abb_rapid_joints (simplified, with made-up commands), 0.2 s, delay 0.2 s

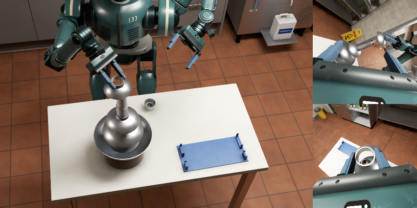R joints 90 6 -33 77 -116 93 5, 562 28 1265, 48 63 -61, 79 -61 -1, 48. L joints 31 147 -23 135 -128 -22 126, 392 262 1232, 82 -52 -25, -22 -69 69, 110. Torso joints 356. Base. Camera 1576 140 2470, -60 2 -80, -2 100 4
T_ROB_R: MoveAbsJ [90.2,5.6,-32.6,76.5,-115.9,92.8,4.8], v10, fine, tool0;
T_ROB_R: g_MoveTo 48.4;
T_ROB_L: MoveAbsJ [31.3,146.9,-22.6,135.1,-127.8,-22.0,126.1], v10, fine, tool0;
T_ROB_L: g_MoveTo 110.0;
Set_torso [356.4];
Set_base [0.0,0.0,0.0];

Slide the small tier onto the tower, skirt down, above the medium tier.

T_ROB_R: MoveAbsJ [89.9,4.7,-33.4,78.2,-116.4,92.6,6.9], v40, fine, tool0;
T_ROB_R: g_MoveTo 38.5;
T_ROB_L: MoveAbsJ [31.3,146.9,-22.6,135.1,-127.8,-21.9,126.0], v10, fine, tool0;
Set_base [-0.3,0.1,0.0];
